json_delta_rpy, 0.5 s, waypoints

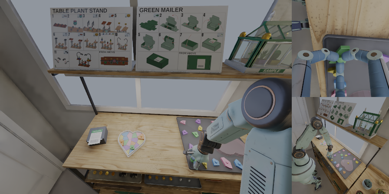R 342 -80 30, 0 0 -100, 90 -43 0, 9, tips 0 -12 131, 11 5 131, -12 6 131. Base. Camera 57 215 722, 81 5 -58, 6 -100 0

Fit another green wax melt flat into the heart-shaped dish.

{"arm": {"position": {"x": 21.0, "y": 89.8, "z": 50.2}, "rotation": {"roll": -0.2, "pitch": 0.1, "yaw": 20.1}, "grip": 0.00, "thumb": {"thumb_x": 0.0, "thumb_y": 2.7, "thumb_z": -1.8}, "index": {"index_x": -7.3, "index_y": -2.9, "index_z": -4.4}, "middle": {"middle_x": 8.0, "middle_y": -3.0, "middle_z": -5.2}}, "base": {"forward": 0.0, "left": -0.2, "turn_left": 0.0}}
